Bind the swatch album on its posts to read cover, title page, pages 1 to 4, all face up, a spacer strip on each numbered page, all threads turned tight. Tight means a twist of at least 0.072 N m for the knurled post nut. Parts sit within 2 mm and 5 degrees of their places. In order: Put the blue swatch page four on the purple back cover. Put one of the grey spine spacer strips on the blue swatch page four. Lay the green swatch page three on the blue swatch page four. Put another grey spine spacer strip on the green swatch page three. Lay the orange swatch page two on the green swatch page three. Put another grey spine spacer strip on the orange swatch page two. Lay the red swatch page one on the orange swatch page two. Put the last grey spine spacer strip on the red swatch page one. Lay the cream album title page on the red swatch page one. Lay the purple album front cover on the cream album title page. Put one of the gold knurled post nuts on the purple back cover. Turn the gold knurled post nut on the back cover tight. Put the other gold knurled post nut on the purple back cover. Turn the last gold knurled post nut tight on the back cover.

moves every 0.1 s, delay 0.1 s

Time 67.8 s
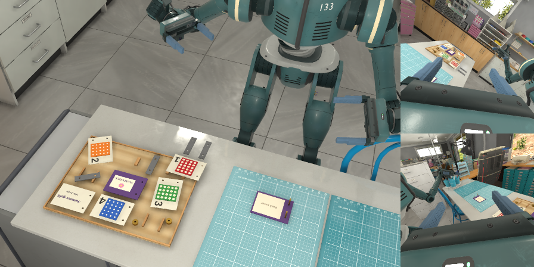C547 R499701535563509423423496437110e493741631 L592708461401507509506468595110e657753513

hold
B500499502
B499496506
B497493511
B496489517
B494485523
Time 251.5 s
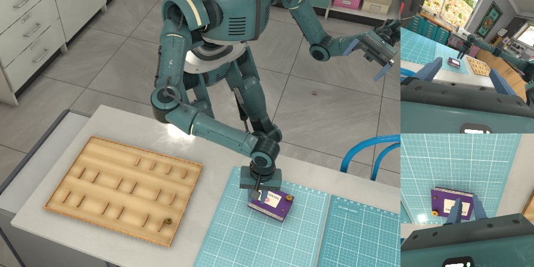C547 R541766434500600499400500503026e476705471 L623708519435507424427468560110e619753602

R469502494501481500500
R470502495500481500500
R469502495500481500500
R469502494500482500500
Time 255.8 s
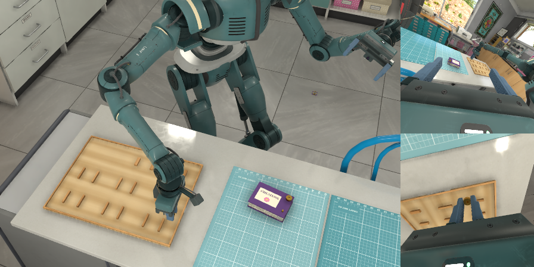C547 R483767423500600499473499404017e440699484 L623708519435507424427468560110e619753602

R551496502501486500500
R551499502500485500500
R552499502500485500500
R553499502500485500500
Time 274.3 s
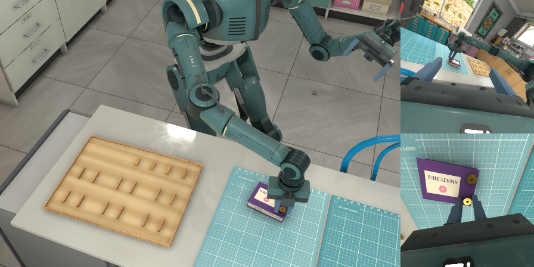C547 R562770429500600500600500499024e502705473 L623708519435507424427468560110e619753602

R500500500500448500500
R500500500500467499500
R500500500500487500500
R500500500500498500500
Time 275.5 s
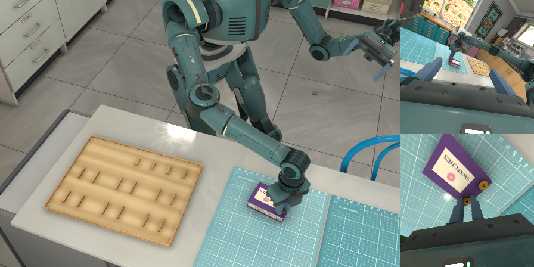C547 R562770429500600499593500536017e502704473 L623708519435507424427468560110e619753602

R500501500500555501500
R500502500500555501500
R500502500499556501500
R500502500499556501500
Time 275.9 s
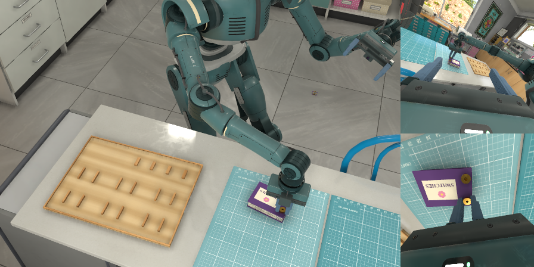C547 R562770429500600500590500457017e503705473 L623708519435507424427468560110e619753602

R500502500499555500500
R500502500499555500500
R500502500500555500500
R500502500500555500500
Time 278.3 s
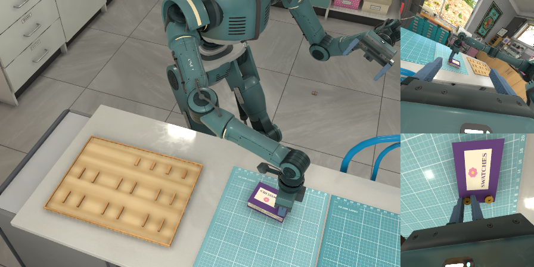C547 R563770429500600499536501593017e502709474 L623708519435507424427469560110e619753603

R499502501501500500500
hold
hold
R500502501500499500510
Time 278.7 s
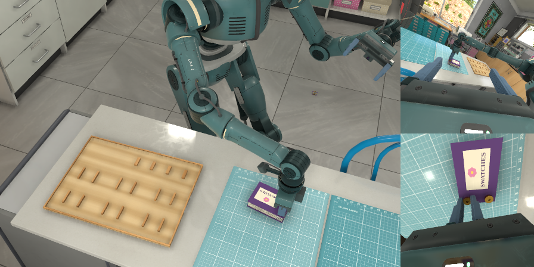C547 R563770429500600499537501593017e502709474 L623708519435507424427468560110e619753603

R500502501500499500507
hold
hold
R499499499500496500500
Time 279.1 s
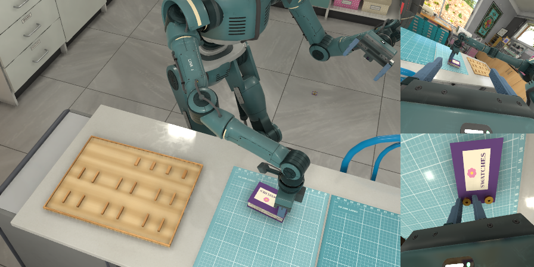C547 R563771429500600499536501593024e502709474 L623708519435507424427468560110e619753603

R500499499501478500500
R500500500501459500500
R500500501500449500500
R500499500500448499500
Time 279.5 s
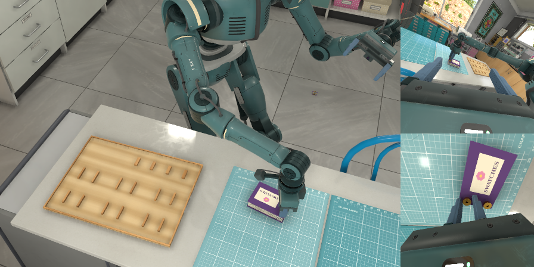C547 R562771429500600499487501599024e502709474 L623708519435507424427468560110e619753603

R500499499501446499500
R500500499500446500500
R501500500500447500500
R500500500501447499500
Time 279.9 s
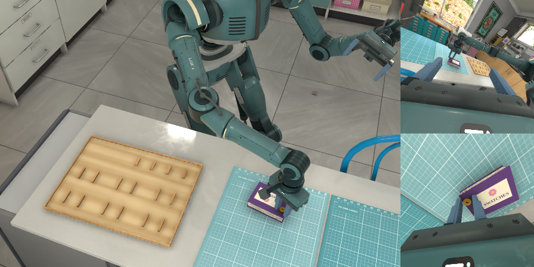C547 R562771429500600499427500568024e502708474 L623708519435507424427468560110e619753603

R500500500501447499500
R500500500500447500500
R500499500500447500500
R500499500500446499500
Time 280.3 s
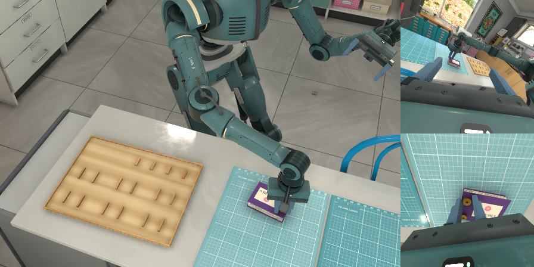C547 R562771429500600499400500498024e502707474 L623708519435507424427468560110e619753603

R500500500501446499500
R500500500501447500500
R501500500500447500500
R500500500500447499500
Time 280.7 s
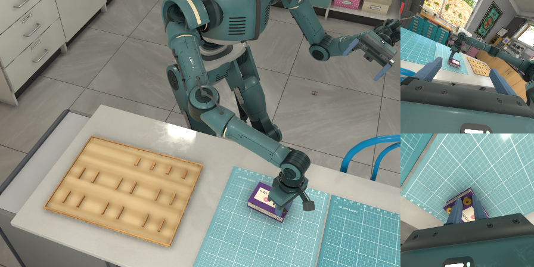C547 R562771429500600500431500428024e503706474 L623708519435507424427468560110e619753603

R500500500501447499500
R500500500501447500500
R500500500500446500500
R500500500500446499500
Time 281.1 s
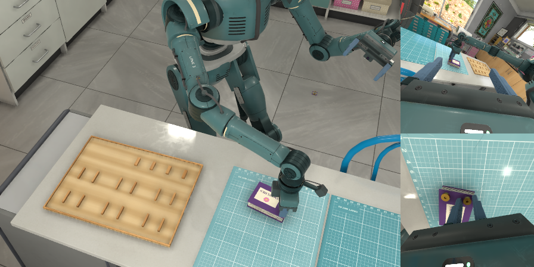C547 R563771429500600499512499401024e502705473 L623708519435507424427468560110e619753603

R500499500501447499500
R500499500501447500500
R500500500500446500500
R500500500500446500500
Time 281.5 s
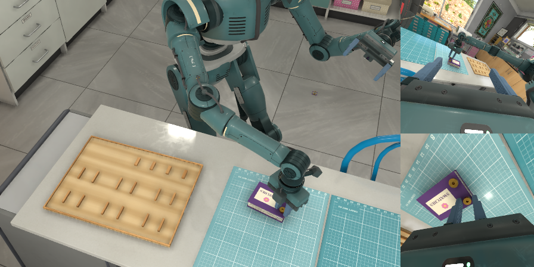C547 R562770429500600500572500430024e502705473 L623708519435507424427468560110e619753603

R500500500501447500500
R500500500501447500500
R500500500500446499500
R500500500500447499500
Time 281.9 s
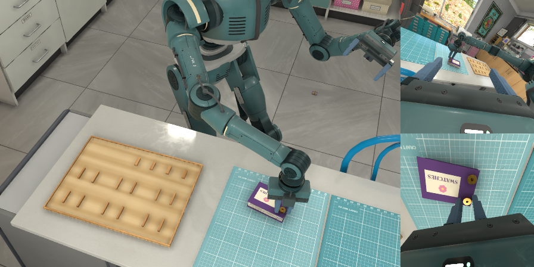C547 R563770429500600499600500501024e503704473 L623708519435507424427468560110e619753603

R500500500501447500500
R500500500501451500500
R500500500500468500500
R500500500500488500500
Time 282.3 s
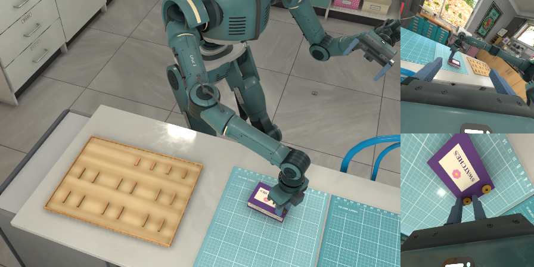C547 R562770429500600499572500569024e502704473 L623708519435507424427468560110e619753603

hold
R500500500500500500485
hold
hold
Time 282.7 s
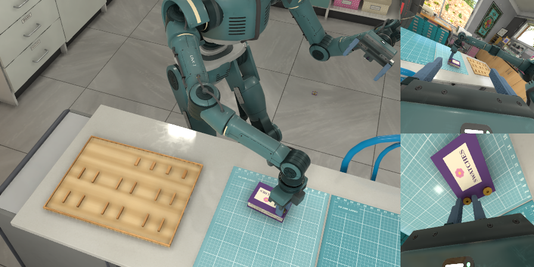C547 R562770429500600499571500571018e502704473 L623708519435507424427468560110e619753603

R500500500
R500500500500504500500
R500500500500523500500
R500501500500544500500
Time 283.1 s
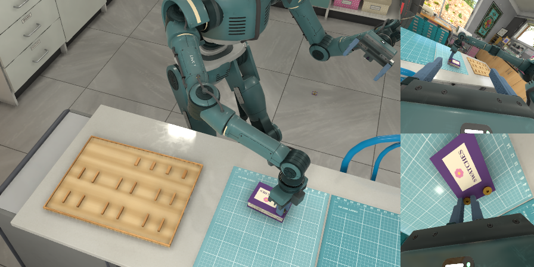C547 R562770429500600499575500566016e502704473 L623708519435507424427468560110e619753603

R500501500500553500500
R500501500499555501500
R500501500499555501500
R500501500499554500500
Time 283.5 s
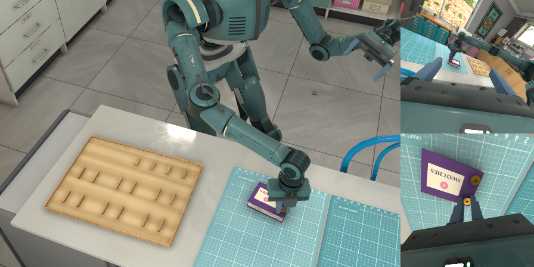C547 R562770429500600499600500496016e502704473 L623708519435507424427468560110e619753603

R500501500500553500500
R500501500500553500500
R500501500500553501500
R500501500500554501500
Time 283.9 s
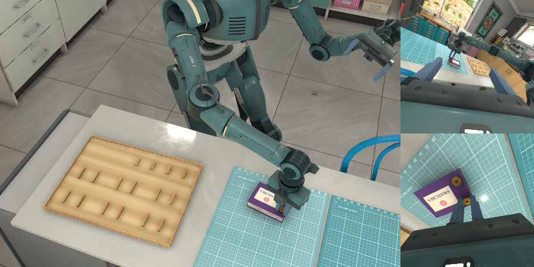C547 R562770429500600500568499427016e502705473 L623708519435507424427468560110e619753603

R500501500499553500500
R500501500499552500500
R500501500500553500500
R500501500500554501500
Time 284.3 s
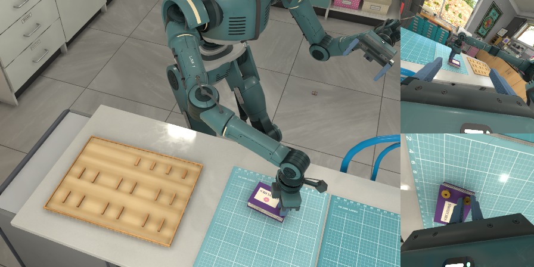C547 R562770429500600500487500401016e502705473 L623708519435507424427468560110e619753603

R500501500500553501500
R500501500499553501500
R500501500499553500500
R500501500499552500500
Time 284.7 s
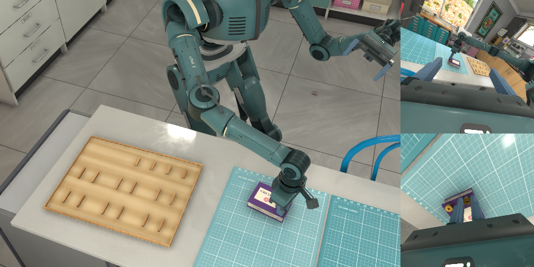C547 R562770429500600499422500438016e502706473 L623708519435507424427468560110e619753603

R500501500500553500500
R500501500500553501500
R500501500500553501500
R500501500499553501500
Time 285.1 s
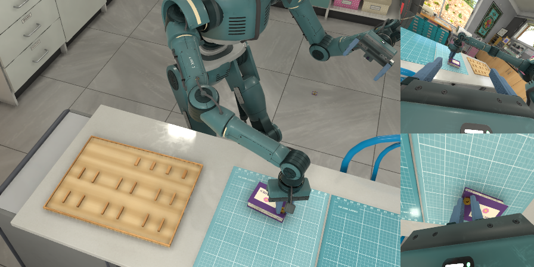C547 R563770429500600500400500501016e502706474 L623708519435507424427468560110e619753603

R500501500499553501500
R500502500500553501500
R500502500500553500500
R500501500499553500500
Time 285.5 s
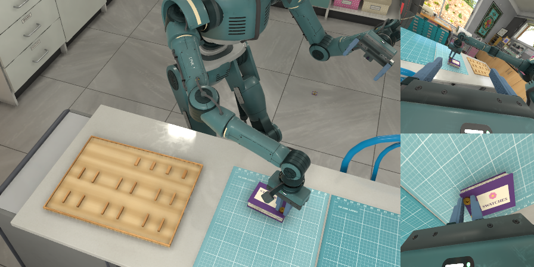C547 R563770429500600500429500570016e503707474 L623708519435507424427469560110e619753603

R500502500500554501500
R500502500500553501500
R500502501499553501500e499506502
R500502501499549500500
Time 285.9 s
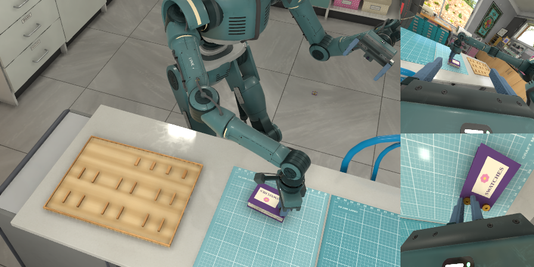C547 R563770429500600499499501600016e503708474 L623708519435507424427468560110e619753603

R500502501500532500500
hold
hold
hold
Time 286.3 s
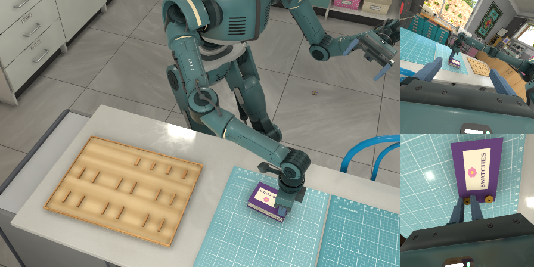C547 R563770429500600499537501593016e503709474 L623708519435507424427468560110e619753603

R500501500501500500510
R500501500501500500508
R500501500500499500500
hold
hold
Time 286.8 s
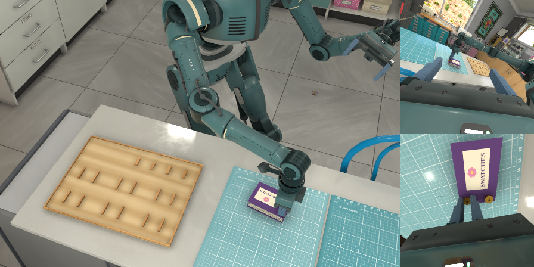C547 R563770429500600499537501593016e503709474 L623708519435507424427468560110e619753603

hold
R500500500
hold
R500500500500488500500
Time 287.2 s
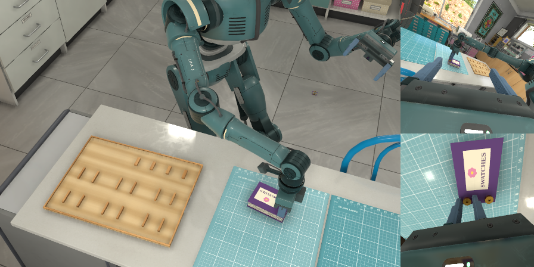C547 R563771429500600499536501593024e503709474 L623708519435507424427468560110e619753603

R500500500501468500500
R500499500501453499500
R500499500500448499500
R499500500500447499500
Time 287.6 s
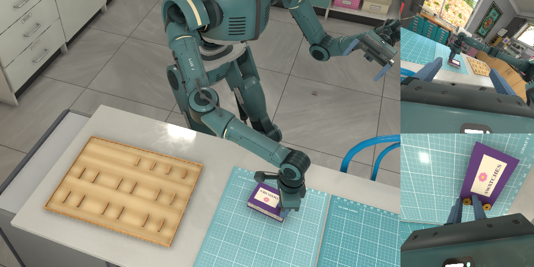C547 R563771429500600500487500599024e503709474 L623708519435507424427468560110e619753603

R500500500500448500500
R500500499500447500500
R501500500501447500500
R500500500501447500500
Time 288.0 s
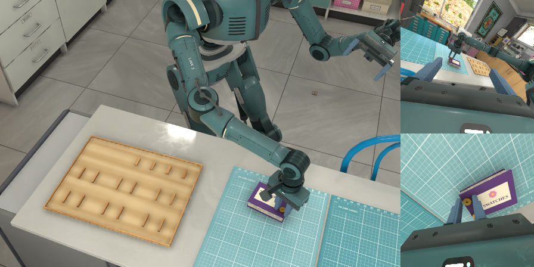C547 R562771429500600499422500562024e502708474 L623708519435507424427468560110e619753603

R500500500501448499500
R500499500500448499500
R500499500500447499500
R500499500500447500500
